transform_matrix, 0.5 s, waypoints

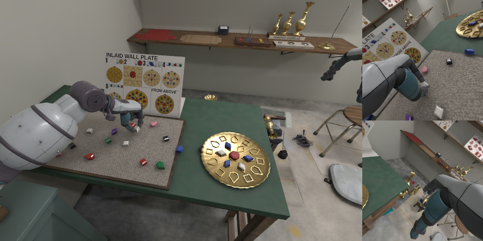R 643 -613 1140, 0 0 -100, 100 0 0, 119, tips 21 -13 152, 30 130 154, 6 130 155. L 754 133 920, 4 -2 -100, -71 70 -4, 6, tips 22 -40 153, 24 -76 154, 9 -56 78. Base. Camera 206 -9 1434, 74 -8 -67, -11 -99 0
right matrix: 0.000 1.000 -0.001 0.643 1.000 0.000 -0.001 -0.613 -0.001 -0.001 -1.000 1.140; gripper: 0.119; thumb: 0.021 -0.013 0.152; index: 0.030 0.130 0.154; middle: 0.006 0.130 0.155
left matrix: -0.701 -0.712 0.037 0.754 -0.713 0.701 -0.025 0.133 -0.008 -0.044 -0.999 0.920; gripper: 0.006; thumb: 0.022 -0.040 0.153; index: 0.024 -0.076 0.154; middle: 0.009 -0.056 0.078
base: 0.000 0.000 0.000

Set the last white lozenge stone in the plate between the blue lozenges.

right matrix: 0.000 1.000 0.000 0.643 1.000 0.000 -0.001 -0.613 -0.001 0.000 -1.000 1.140
left matrix: -0.944 -0.328 0.020 0.699 -0.328 0.944 -0.043 -0.058 -0.005 -0.048 -0.999 0.920; gripper: 0.000; thumb: 0.022 -0.051 0.150; index: 0.025 -0.065 0.151
